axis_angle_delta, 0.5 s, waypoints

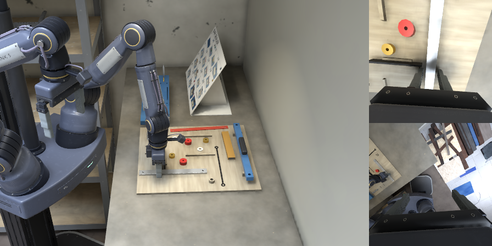R 380 -231 520, 0 0 -100, 0 -100 0, 110. L 381 210 22, 0 0 -100, 49 -87 0, 36. Base. Camera 1055 -919 1138, -37 74 -56, 89 45 0

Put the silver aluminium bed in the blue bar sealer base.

right position: 0.0 0.0 0.0
left position: 0.0 0.0 0.0; gripper: 1.5
base: 0.0 0.0 0.0
